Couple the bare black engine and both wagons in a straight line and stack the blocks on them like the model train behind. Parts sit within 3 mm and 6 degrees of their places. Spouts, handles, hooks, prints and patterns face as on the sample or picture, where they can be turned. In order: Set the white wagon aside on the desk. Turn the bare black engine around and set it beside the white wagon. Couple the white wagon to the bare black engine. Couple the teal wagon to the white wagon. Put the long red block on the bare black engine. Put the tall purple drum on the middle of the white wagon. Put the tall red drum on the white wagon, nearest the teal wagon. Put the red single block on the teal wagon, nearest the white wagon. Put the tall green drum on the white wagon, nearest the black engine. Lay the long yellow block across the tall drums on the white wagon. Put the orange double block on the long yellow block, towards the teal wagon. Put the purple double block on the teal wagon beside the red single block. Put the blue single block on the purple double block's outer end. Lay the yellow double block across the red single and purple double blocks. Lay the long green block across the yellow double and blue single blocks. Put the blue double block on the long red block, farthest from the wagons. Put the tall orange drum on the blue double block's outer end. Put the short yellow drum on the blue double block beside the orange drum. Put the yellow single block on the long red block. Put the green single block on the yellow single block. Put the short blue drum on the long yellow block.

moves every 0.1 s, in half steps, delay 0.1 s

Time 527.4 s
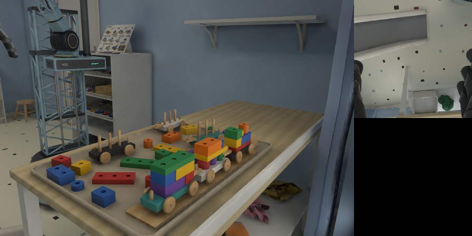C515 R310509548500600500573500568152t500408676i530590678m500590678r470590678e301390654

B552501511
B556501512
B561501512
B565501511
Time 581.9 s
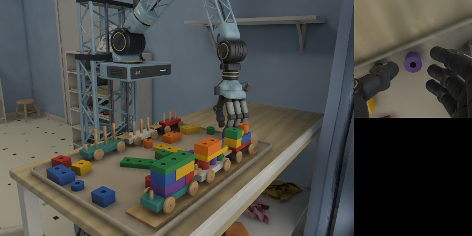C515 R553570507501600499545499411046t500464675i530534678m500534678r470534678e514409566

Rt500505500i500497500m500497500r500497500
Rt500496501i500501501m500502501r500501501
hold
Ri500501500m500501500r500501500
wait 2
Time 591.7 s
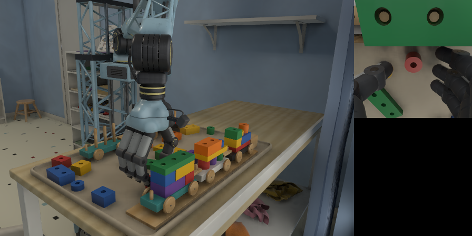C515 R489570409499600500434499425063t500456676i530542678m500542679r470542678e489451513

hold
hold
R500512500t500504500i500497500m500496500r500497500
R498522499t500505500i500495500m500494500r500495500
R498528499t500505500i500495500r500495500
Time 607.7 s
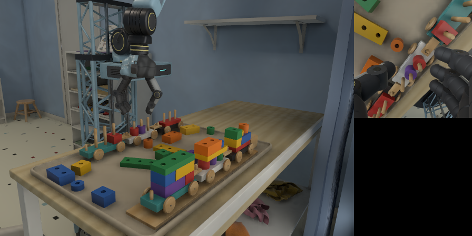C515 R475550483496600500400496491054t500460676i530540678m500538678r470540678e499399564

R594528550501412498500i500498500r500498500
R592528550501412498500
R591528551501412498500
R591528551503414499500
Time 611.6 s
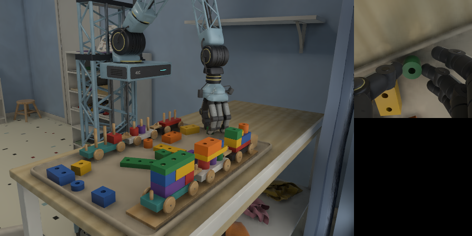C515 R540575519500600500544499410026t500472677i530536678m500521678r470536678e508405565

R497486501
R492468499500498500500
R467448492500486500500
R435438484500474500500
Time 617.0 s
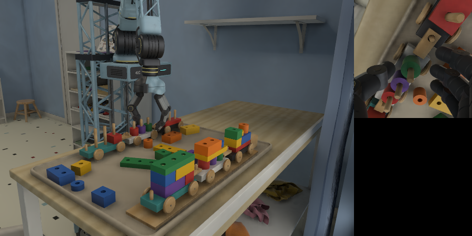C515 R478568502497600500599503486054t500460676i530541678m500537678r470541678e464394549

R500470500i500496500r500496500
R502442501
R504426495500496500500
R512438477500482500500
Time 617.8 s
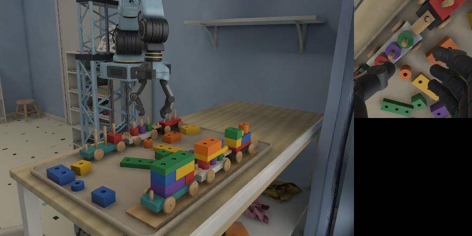C515 R484557490499600500596501527055t500460676i530538678m500537678r470538678e457392550

R541552418502410496500
R539550423502414495500
R537548427501422494500
R528536442499446497500
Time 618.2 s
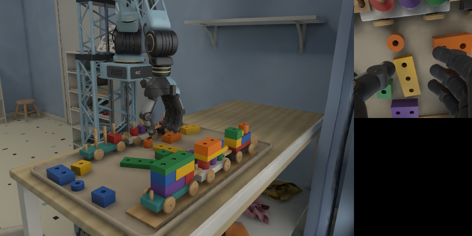C515 R493567474501600503563497577055t500460676i530538678m500537678r470538678e452407531

R518522464498472499500
R511510485
hold
hold
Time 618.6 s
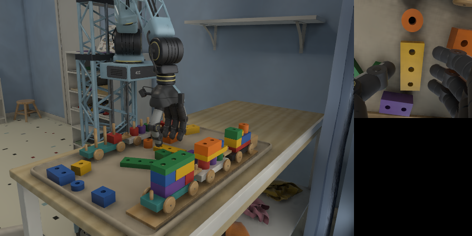C515 R495570469501600502553497585055t500460676i530538678m500537678r470538678e452412527

R500498500
hold
hold
R500516500
R498530499
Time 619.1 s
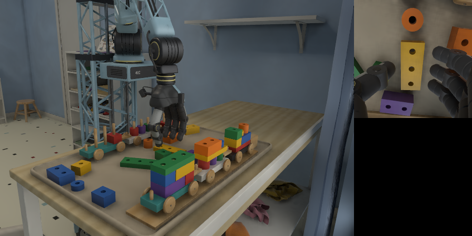C515 R495570469501600502553498585055t500460676i530538678m500537678r470538678e452412527

R498540499
R500534500
R500520500
hold
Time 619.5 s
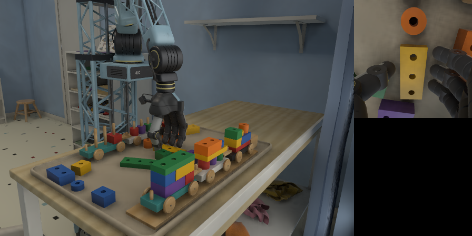C515 R495578469501600502553497585054t500460676i530538678m500537678r470538678e454416524

hold
Rt500499500m500489500
Rt500513500m500488500
Rt500515500m500489500
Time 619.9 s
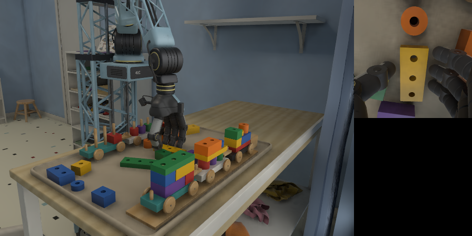C515 R495578468501600502553498585046t500461676i530538678m500530679r470538678e454416524

Rm500493500
R503502503m500494499
R503504503503500499500m500490498
Rm500485496
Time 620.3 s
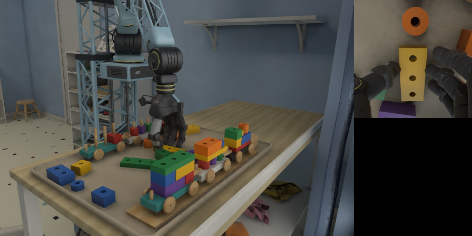C515 R495577468501600502553498585038t500468677i530538678m500529679r470538678e454416524

Rm500482495
hold
hold
R501504503m500483495
hold
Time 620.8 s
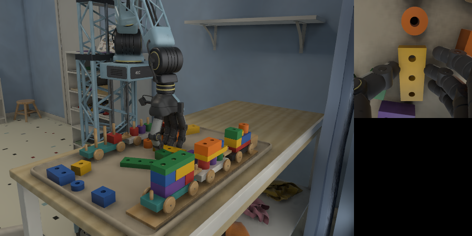C515 R495577469501600502553498585037t500467677i530538678m500527679r470538678e454416524

R501502503
R501492503
R501476503503502499500
R494452508501514498500m500497498
R488436517500530500500m500495497
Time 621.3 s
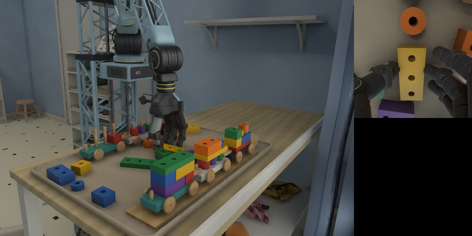C515 R495573469502600502556497583037t500467678i530538678m500527679r470538678e453412526

R479436528500554500500m500493496
R475446537500574500500m500488496
R470458543500584500500m500483495
R468464547502586501500m500484496
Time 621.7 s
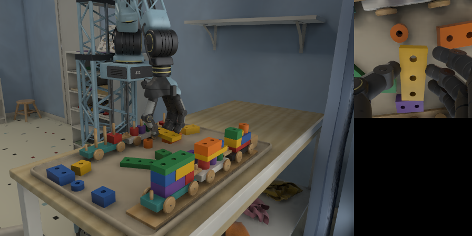C515 R491562475503600501584497554037t500469677i530538678m500529678r470538678e454401538

R465470550502586501500
R464474552502586501500
R464478552501586503500
R464480552501584503500
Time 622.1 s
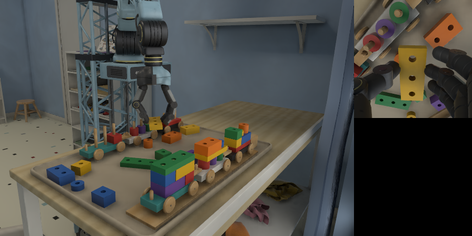C515 R483556486503600500600497494037t500468677i530538678m500528678r470538678e457392550

R463484554500582500500
R463488554500574500500
R471498542502548501500
R482506525502520501500
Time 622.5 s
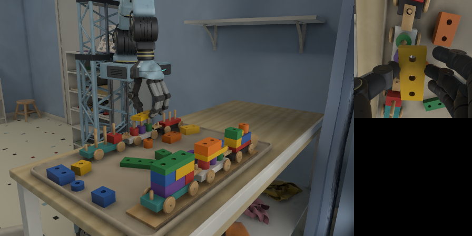C515 R475553497502600498580497440037t500468677i530538678m500528678r470538678e459387559

R491508511
hold
hold
R500500500
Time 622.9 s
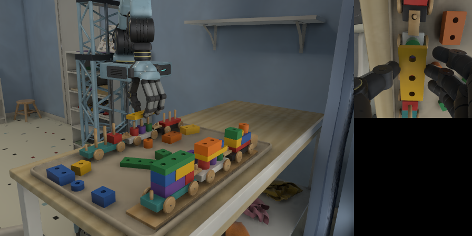C515 R474554498502600498579497439037t500468677i530538678m500528678r470538678e459387559

hold
R500502500501502503500
R503506499500504504500
R505508498500504504500
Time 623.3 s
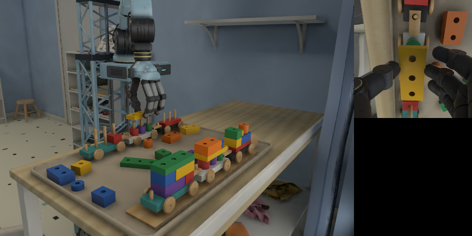C515 R474555498500600499578499437037t500468677i530538678m500528678r470538678e461387559

R504506500500504504500
R500502500500504504500
hold
R501506498
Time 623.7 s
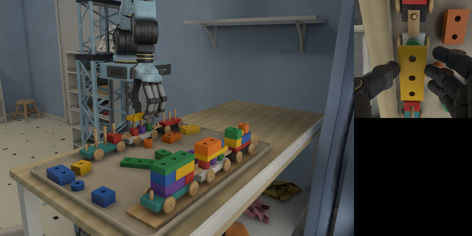C515 R474556498498600499577501436037t500468677i530538678m500528678r470538678e464388558

R501514498
R500524500
R499530502
R499530502
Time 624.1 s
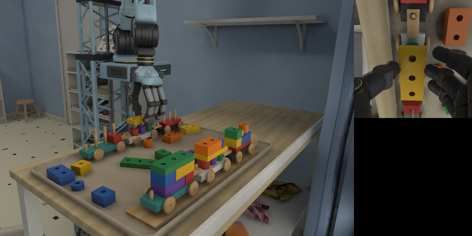C515 R474560498498600499577501436037t500468677i530538678m500528678r470538678e465391555

R500524500
R500514500
hold
R500500500
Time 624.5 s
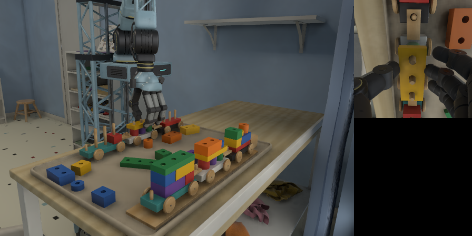C515 R474564498498600499577501436037t500468677i530538678m500528678r470538678e466392552

hold
Rt500506499m500497500
Rt500502500m500499500e505500502
R500498500t500499500m500499500
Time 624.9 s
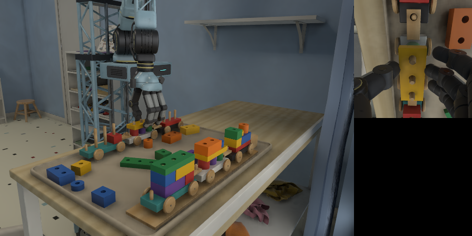C515 R474564498498600499577501436038t500468677i530538678m500529679r470538678e466392552

Ri500501500m500499499r500501500
Rt500499500i500502500m500500499r500502500
Rt500499500
R502498501t500497500i500504500m500503500r500504500
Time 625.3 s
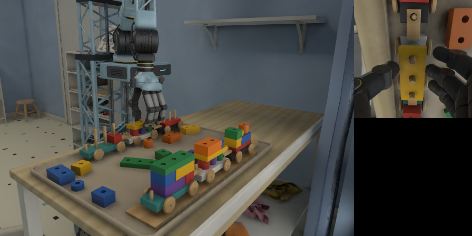C515 R474563498498600499577501436041t500466678i530539678m500530678r470539678e466392553

R502490501t500492499i500506500m500509500r500506500
R504478500i500504500m500508500r500504500
R521462498501498498500t500496499i500501500m500505500r500501500
R544452495501496498500t500499499i500499500r500499500
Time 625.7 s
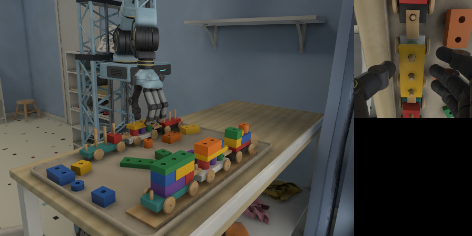C515 R476559498498600499577501436055t500459677i530543678m500537678r470543678e466390556

R574460491501496498500i500498500r500498500
R594480490501494498500i500497500r500497500
R592512491501494498500i500497500r500497500
R573540493501494498500i500497500r500497500
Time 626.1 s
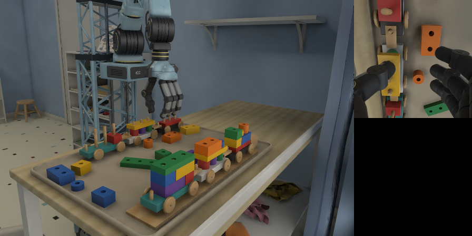C515 R493555496499600499579500439055t500460676i530541678m500538678r470541678e472390559

R546564494499496497500i500497500r500497500
R526574496499496497500
R511560500
R504538500
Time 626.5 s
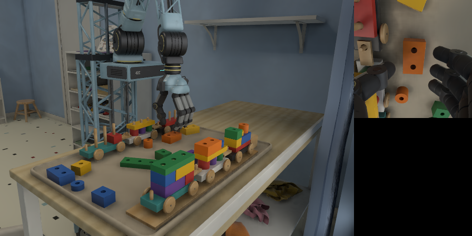C515 R500568496500600500581500441055t500460676i530538678m500538678r470538678e478399549

R500516500
hold
hold
hold
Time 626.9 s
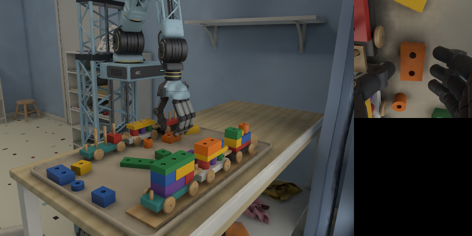C515 R500570496501600499581499441055t500460676i530538678m500538678r470538678e479400548

hold
R498512499
R498526499500502500500
R500532500
R500528500t500501500
